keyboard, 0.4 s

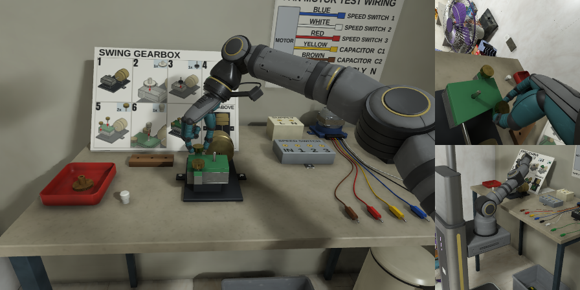R -34 239 497, 0 100 0, -85 0 -53, 13, tips 13 20 104, 13 55 106, 5 36 62. Base. Camera 1179, 2 42 91, 100 -4 0

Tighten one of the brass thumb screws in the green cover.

> e7 x13 thumb 1 19 -4 index 2 -12 -5 middle 0 0 -4
